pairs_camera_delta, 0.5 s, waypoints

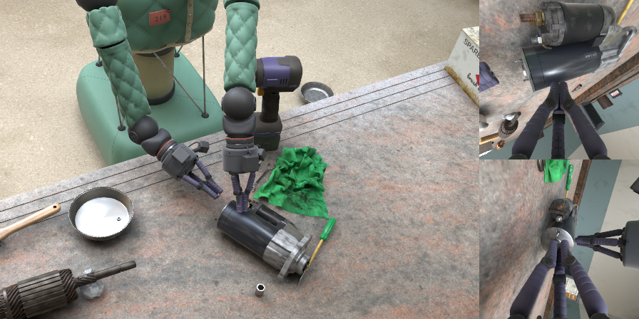R -59 82 1457, 76 64 -13, 61 -76 -22, 8. L 4 113 1384, 2 98 20, 100 -1 -7, 2. Camera 1648, 11 -66 -74

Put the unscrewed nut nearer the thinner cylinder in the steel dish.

R: position x=-69 y=-19 z=-30 rotation rx=+21.3 ry=-22.6 rz=+5.2 grip=-8 | L: position x=-2 y=+4 z=+8 rotation rx=+0.5 ry=+0.0 rz=+0.1 grip=-2
